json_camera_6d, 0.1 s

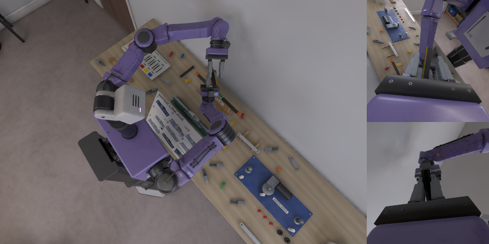R 144 -248 1047, 6 -81 -58, -99 1 -11, 19. L 153 -224 992, -3 96 27, -99 1 -12, 42. Base. Camera 2102, -1 -31 -95
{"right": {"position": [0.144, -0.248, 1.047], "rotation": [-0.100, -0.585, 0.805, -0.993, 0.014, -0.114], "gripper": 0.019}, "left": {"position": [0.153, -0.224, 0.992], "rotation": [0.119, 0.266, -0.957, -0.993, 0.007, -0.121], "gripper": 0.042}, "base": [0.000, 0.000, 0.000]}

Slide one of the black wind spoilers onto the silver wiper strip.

{"right": {"position": [0.144, -0.248, 1.047], "rotation": [-0.099, -0.585, 0.805, -0.994, 0.014, -0.112], "gripper": 0.000}, "left": {"position": [0.151, -0.205, 0.997], "rotation": [0.124, 0.262, -0.957, -0.992, 0.004, -0.127], "gripper": 0.042}, "base": [0.000, 0.000, 0.000]}
